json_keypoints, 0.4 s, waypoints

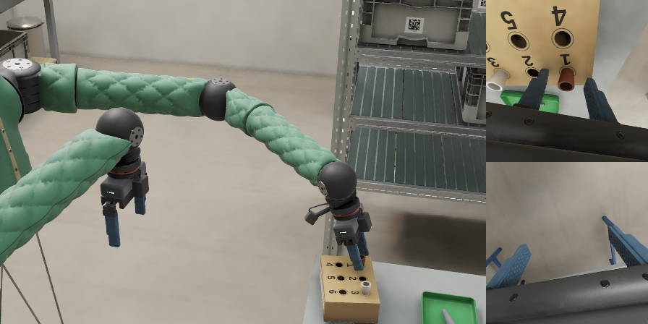R 608 -206 279, 0 0 -100, 0 100 0, 110. L 1051 95 79, 34 -2 -94, 7 100 0, 51. Camera 1156 -1244 1058, -25 84 -48, 96 29 1
{"right": {"points": [608.4, -205.5, 399.1, 608.2, -270.5, 279.1, 608.2, -140.5, 279.1]}, "left": {"points": [1009.7, 98.1, 191.6, 1053.5, 130.4, 79.0, 1048.7, 60.1, 79.0]}}

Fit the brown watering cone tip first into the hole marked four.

{"right": {"points": [608.4, -205.4, 399.1, 608.3, -270.5, 279.1, 608.3, -140.5, 279.0]}, "left": {"points": [1010.4, 97.6, 191.8, 1052.2, 111.1, 78.9, 1050.0, 78.6, 78.9]}}
